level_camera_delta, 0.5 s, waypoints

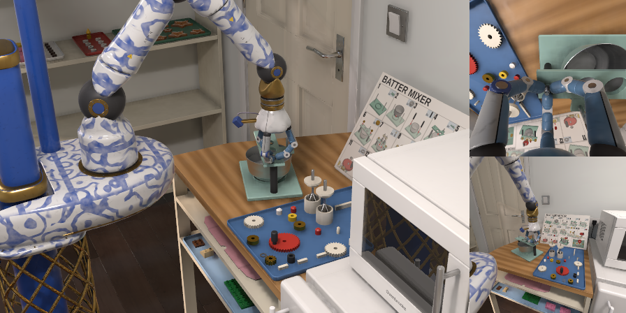R 68 842 1628, 0 100 -1, 42 1 91, 10, tips 0 -14 132, 11 6 132, -11 6 132. Base. Camera 1753, -2 45 89, 100 4 0

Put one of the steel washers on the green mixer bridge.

R500505500500500500490t500503498i496498497m505498497 B500500500
